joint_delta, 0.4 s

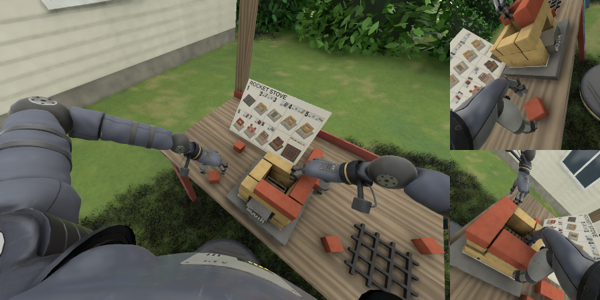R joints 75 77 -93 130 82 -42 -11, 393 -210 978, 1 0 -100, 48 88 0, 63, tips 15 7 125, 23 85 126, 6 85 126, -10 41 61, -22 40 55. L joints 86 50 -123 111 84 -21 -15, 430 134 873, 0 0 -100, -29 96 0, 65, tips 15 -7 124, 24 -87 126, 6 -88 126, -10 -40 66, -21 -39 60. Torso joints 763. Base. Camera 123 15 1466, 59 12 -80, 21 -98 0

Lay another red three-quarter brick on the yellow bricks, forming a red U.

R524511524504545467485499t500501500i500500500r500500503l500500502 L500500500500500500500499t500500500i500500500m500500500r500500500l500500500
